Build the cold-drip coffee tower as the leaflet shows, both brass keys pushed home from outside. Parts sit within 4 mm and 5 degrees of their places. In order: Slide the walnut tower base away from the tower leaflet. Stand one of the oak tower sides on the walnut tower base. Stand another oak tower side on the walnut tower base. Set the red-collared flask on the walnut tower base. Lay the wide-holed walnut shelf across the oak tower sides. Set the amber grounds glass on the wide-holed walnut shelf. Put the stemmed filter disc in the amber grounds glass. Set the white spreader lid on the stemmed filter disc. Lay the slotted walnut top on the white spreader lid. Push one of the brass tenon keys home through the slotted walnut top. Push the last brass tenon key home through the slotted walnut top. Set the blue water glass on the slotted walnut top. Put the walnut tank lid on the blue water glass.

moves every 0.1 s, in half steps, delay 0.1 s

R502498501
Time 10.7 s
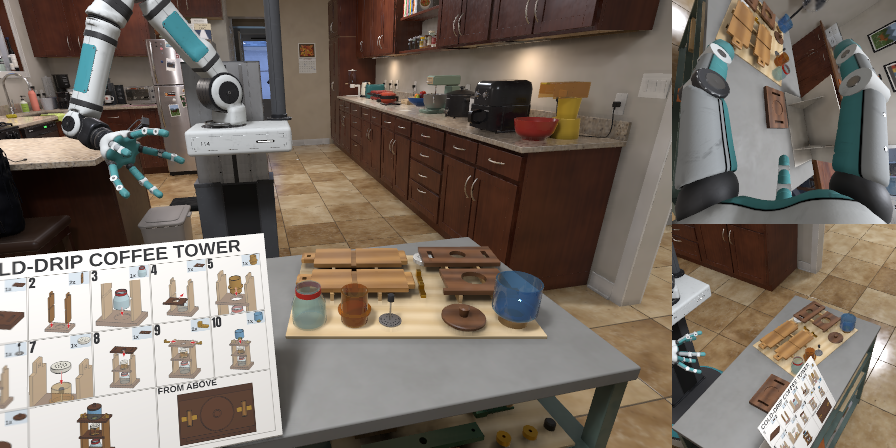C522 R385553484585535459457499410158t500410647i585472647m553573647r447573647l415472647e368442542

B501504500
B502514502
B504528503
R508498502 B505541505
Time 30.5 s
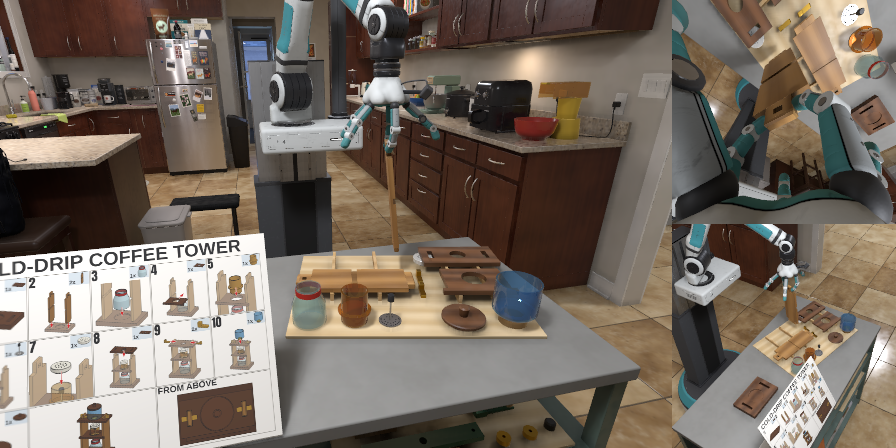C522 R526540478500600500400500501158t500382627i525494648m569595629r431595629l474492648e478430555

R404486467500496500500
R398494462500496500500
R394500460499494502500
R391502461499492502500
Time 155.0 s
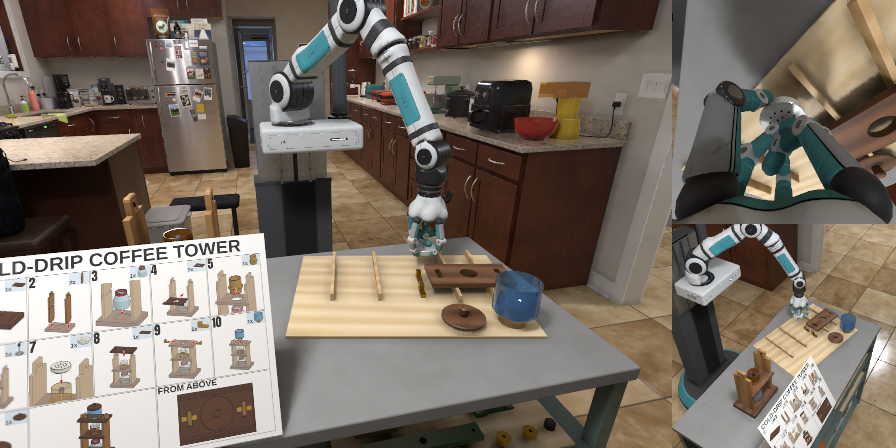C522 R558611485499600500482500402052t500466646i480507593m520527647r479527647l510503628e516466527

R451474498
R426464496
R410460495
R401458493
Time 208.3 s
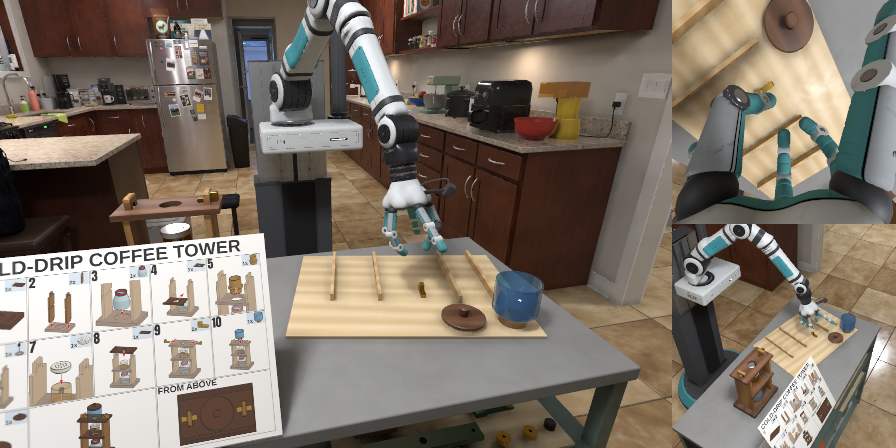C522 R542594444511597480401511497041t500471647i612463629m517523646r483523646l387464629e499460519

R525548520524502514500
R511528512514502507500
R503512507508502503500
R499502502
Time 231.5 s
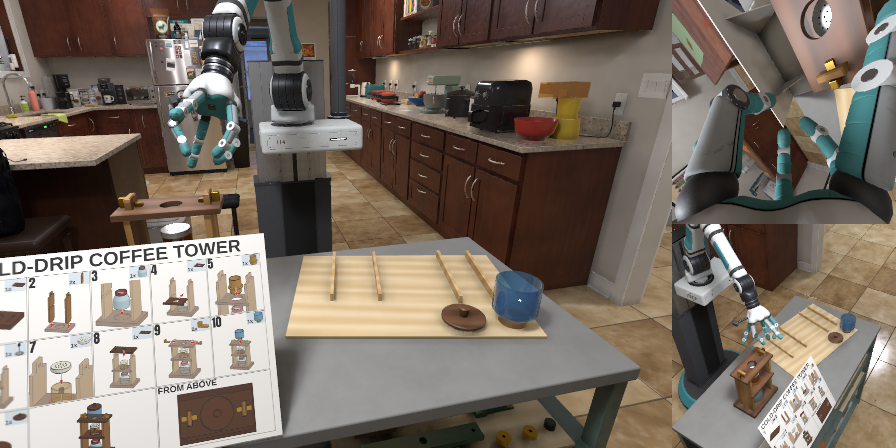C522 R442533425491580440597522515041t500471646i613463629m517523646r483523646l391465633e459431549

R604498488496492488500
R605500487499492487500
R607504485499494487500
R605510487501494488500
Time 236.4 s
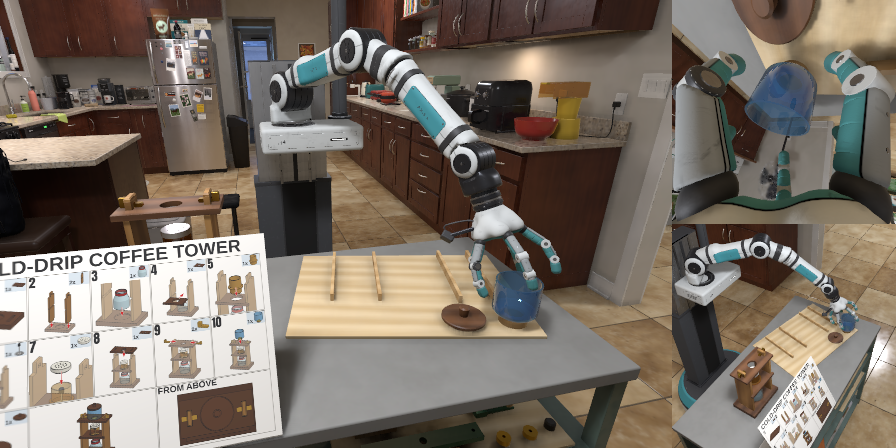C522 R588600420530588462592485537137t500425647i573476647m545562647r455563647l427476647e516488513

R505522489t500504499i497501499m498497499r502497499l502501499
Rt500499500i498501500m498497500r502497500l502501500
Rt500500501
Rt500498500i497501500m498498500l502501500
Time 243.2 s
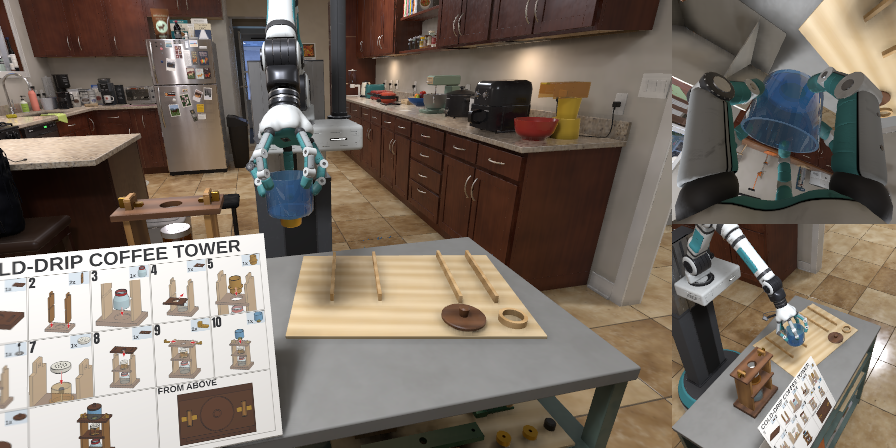C522 R474548420504588452597485480084t500452646i552484646m529540646r470542646l451484646e467437535

R399452497499520502500t500523493i467514489m476469486l531517489
R397456498501518503500
R398458501502518501500
R396462504500520500500
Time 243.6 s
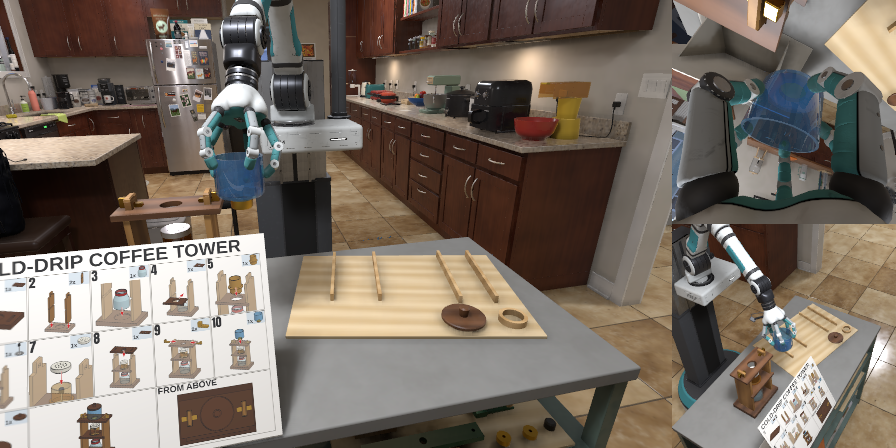C522 R452539420497588452593485467084t500452646i552484646m529540646r470543646l451484646e461435539

R397472517500520500500
R397484532503520499500
R400494541504520501500
R410502543506518499500
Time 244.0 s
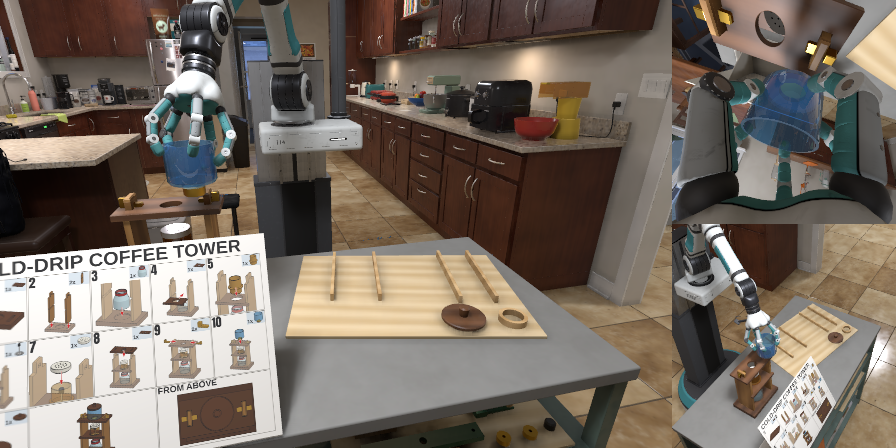C522 R430534424491588454587485453084t500452646i552484646m529540646r470543646l451484646e456434542

R434510533504514501500
R458514523503508499500
R479510513502504501500
R491504506
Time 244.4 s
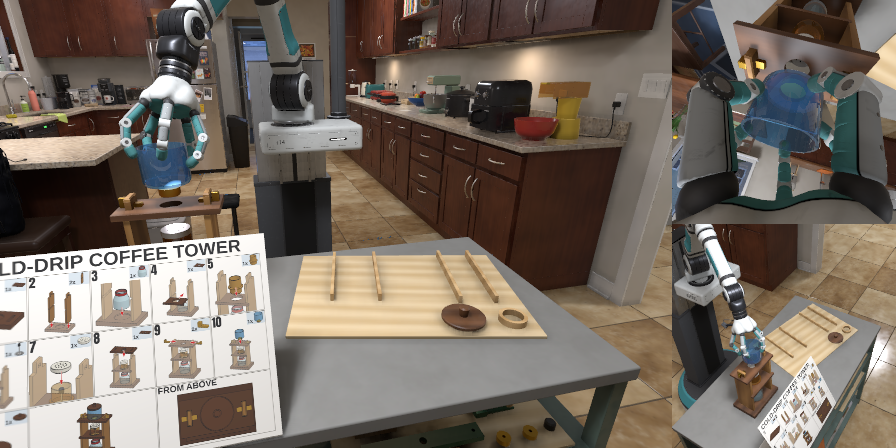C522 R417537430488590458583486445084t500452646i552484646m529540646r470543646l451484646e452434543

hold
hold
R501496503
Rt501522493l530518489
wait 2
R501498503
R502498504
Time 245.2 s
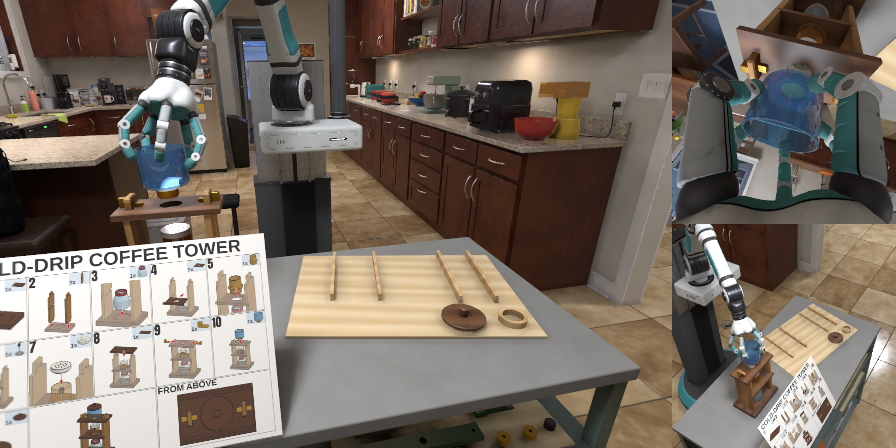C522 R417537430487590458582487445084t500452646i552484646m529540646r470543646l451484646e452434543

hold
hold
hold
R498514503498502499500
R498532503
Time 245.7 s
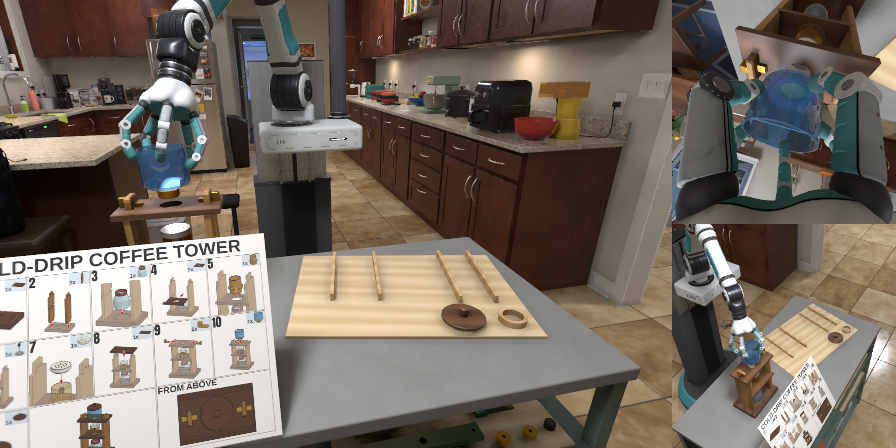C522 R417537430487590458582487445084t500452646i552484646m529540646r470543646l451484646e452434543

R498536503
R499530502
R501524503
R501518503t501521494i467515488l529518489
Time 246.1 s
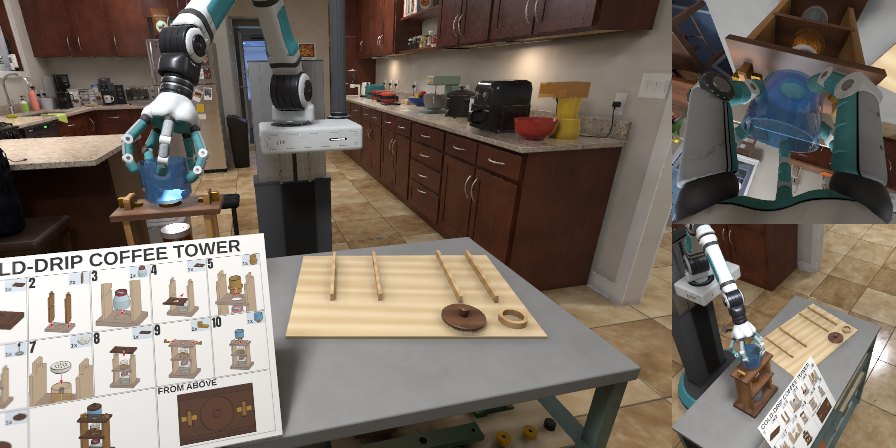C522 R417545430487590458582486444084t500452646i552484646m529540646r470543646l451484646e451436540

R501508503
hold
hold
R499500502t501516496i474511493m481476491r516476493l523513493
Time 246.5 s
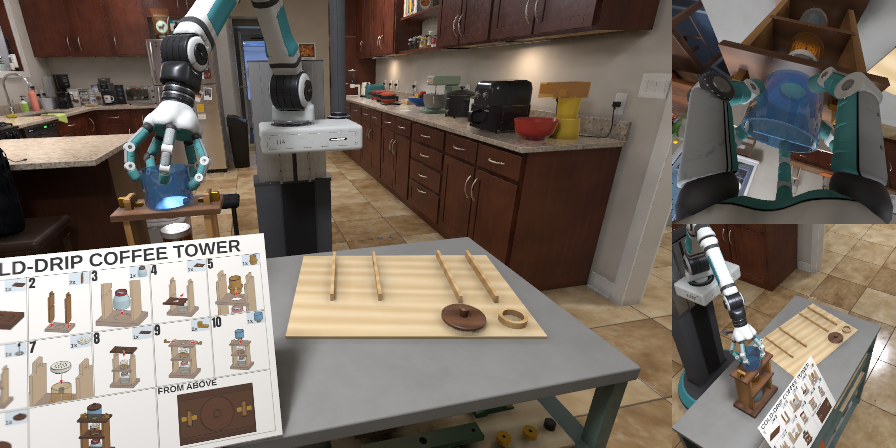C522 R417547430487589457582486444084t500451646i552484646m529540646r470543646l451484646e451436539

Rt500506499i491504499m493492498r506491499l508505499
Rt500499500i501500500m500500501r500500501l500500501
R501498503m501500500r500501500l499500500
Rm500500499
Rt500499500i501500500m500500499r500500499
Rt500497500i502499500m501502500r499501500l498500500
Rt500492500i506498500m504506500r496504500l494499500
Rt500489500i509497500m506509500r493507500l489497500
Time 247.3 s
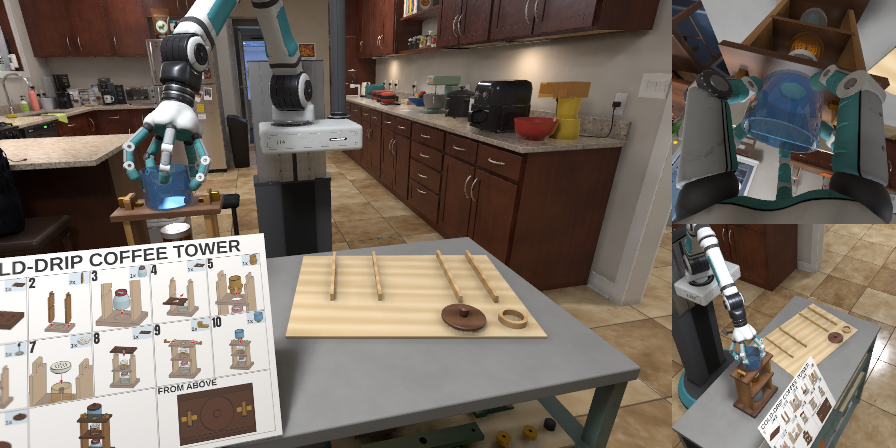C522 R417547430487590457582486444091t500447646i555483646m531543646r468546647l448483646e451436539

Rt500492500i506497500m505507500r495505500l493498500
Ri502499500m503503500r498502500l498499500
Ri499500500m501501500
Ri498500500
hold
R499498502i498500500
hold
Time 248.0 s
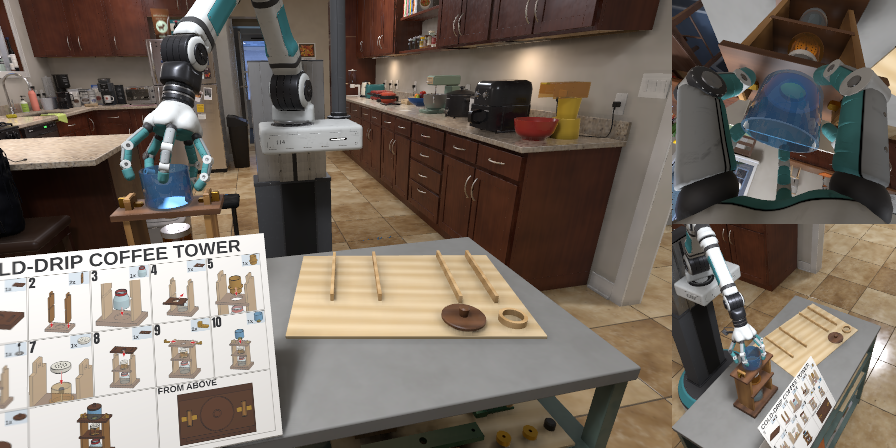C522 R417547430487589457582486444108t500438646i560480646m537550646r463551647l441481646e451436539

hold
hold
R501496503
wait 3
R499484502t500504500i496501500m498497500r502497500l504501500
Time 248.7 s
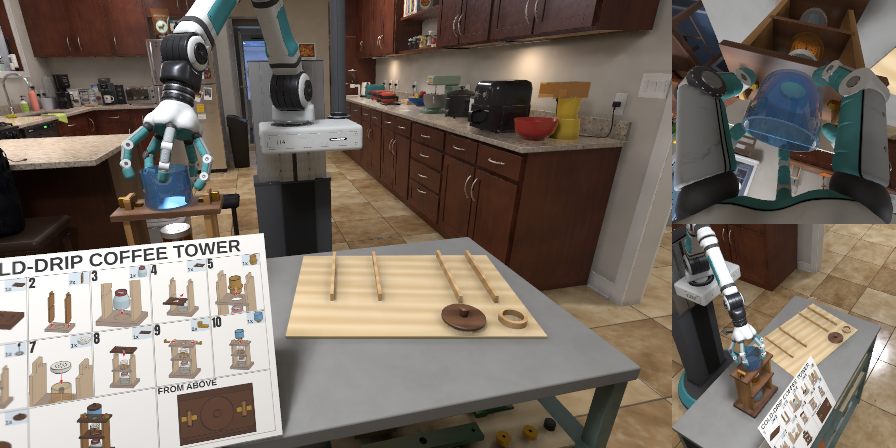C522 R417547430487590457582486444108t500438646i559481646m537550646r463551647l441481646e451436539

R499468502t500507500i493502500m496494500r504495500l507502500
R499460502t500510500i491503500m494492500r505492500l510503500
R501460503t500510500i490504500m493491500r506491500l511503500
R499460502t500511500i489504500m493491500r507491500l511504500
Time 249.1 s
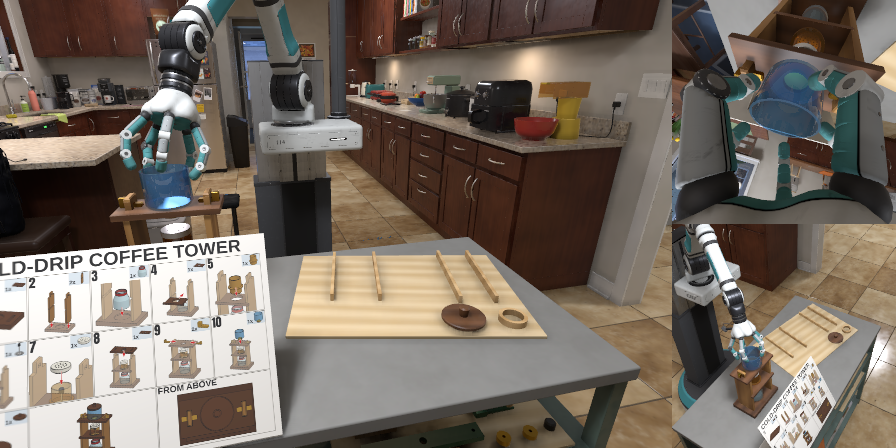C522 R417541430487589457582486444092t500447646i553483646m532544646r467545647l449483646e451435541

R499460502t500511500i501500500m493491500r507491500l511504500
R499458502t500498500m498497500r507491500l511504500
R501456503t500494500m502502500r507490500l511503500
R508454503499496502500r507490500l511503500
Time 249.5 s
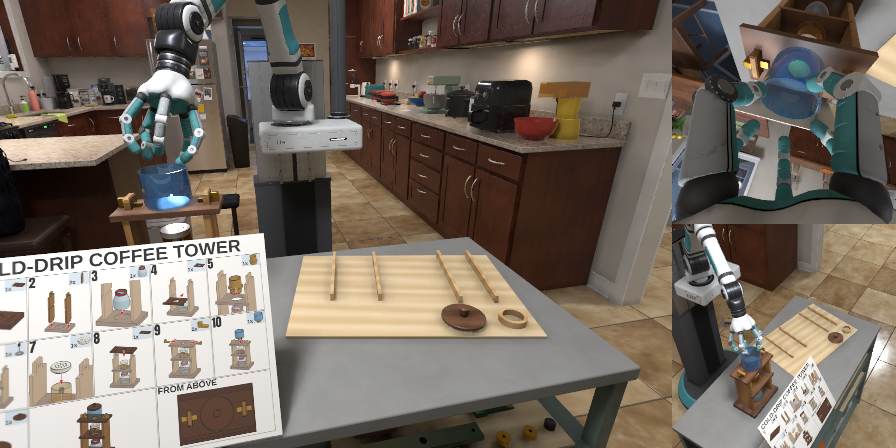C522 R417533430487589457582486444073t500453647i552483647m526536647r476534647l462488646e452433545

R520456506496492502500r507490500l511504500
R550468507488488504500t500505500i493502500m496494499r503496498l504502499
R579484508481484507500t500516497i479507496m486481494r509487492l514505493
R601496503477482506500t500502500i498501500m499499500r502498500l502500500
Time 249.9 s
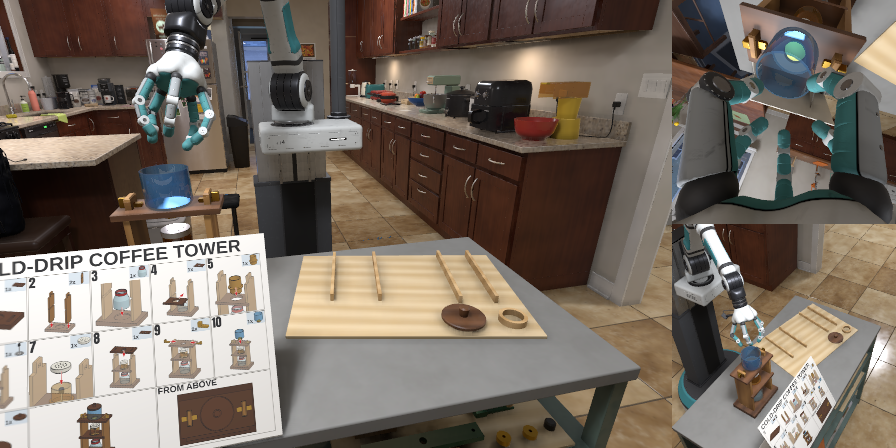C522 R424525431488586451586485451065t500452647i549484647m526536646r483524646l473491646e455431551

R610500497478480504500t500500501i502499500m501502501r500500502l500500502
R609504492483480500500t500500501i503499501m502503502
R608508486487480498500t500507500i495502500m497496501
R608512483492480497500t500510500i491503501m495492501
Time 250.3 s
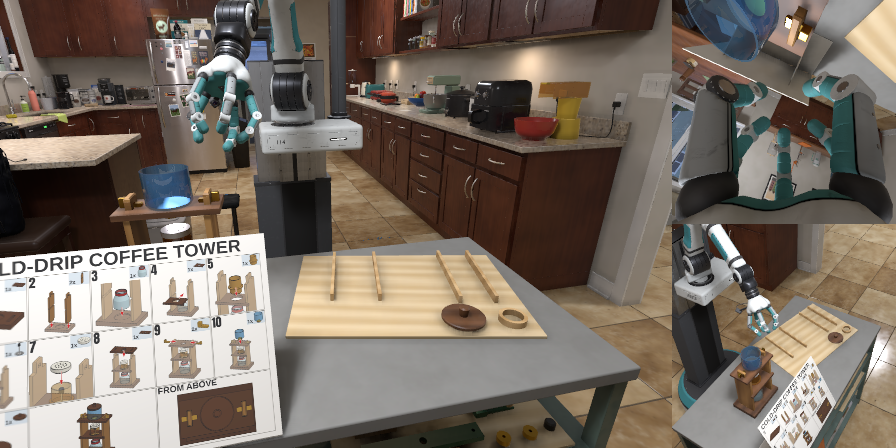C522 R448525429493578438592481466057t500458647i544486646m523532646r484522646l475492646e461428557

R609514482497480498500t500511500i489503500m493491500
R608516476499482497500t500511500i489503500m497496500
R606520475499482497500t500505500i489503500m497496500
R606524475499480497500t500503500i496502500m499498500l501500500
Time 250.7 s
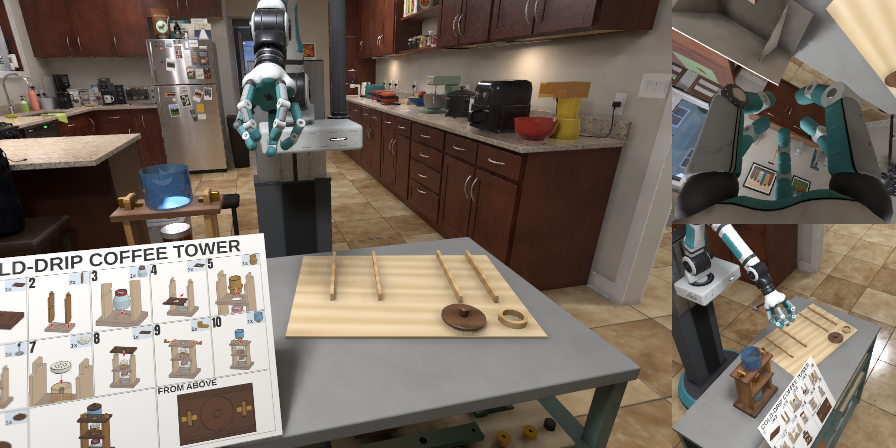C522 R471529424503577436596480479041t500471647i532489646m518524647r484522646l475492646e464429553

R606526475498480499500t500509496i488504495m490487494r509488494l514504494
R603528476498482499500t500501500i499501500m499499500r500500501l501500500
R602532477500482500500i500500501m501501501r499502501
R601536479500482500500t500497502i501500502r496505503l493498503
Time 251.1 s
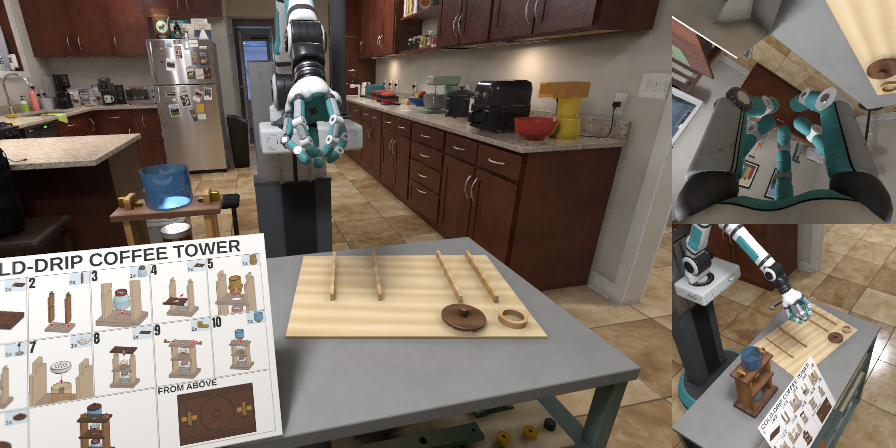C522 R494535418511577437598479492030t500475645i525492645m513518645r487518645l480493645e469433544

R600542481500480500500i499500501
R598546487498480499500
R596550490498482499500
R593556495497484501500
